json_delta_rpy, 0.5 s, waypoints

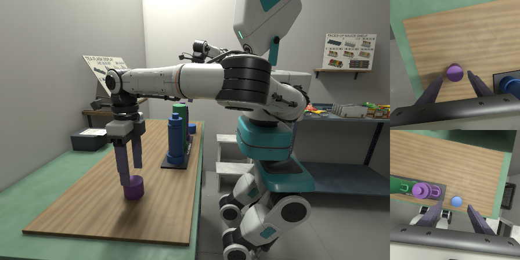R 374 -198 213, 17 1 -99, 3 -100 -1, 79. L 502 344 88, 0 0 -100, -4 -100 0, 79. Base. Camera 296 816 394, 5 -94 -33, -100 -6 2

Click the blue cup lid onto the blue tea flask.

{"right": {"position": {"x": -1.9, "y": -13.0, "z": -133.7}, "rotation": {"roll": -0.4, "pitch": 0.0, "yaw": 0.1}}, "left": {"position": {"x": 0.2, "y": 0.4, "z": -0.2}, "rotation": {"roll": 0.1, "pitch": 0.0, "yaw": 0.0}}, "base": {"forward": 0.0, "left": 0.1, "turn_left": 0.0}}
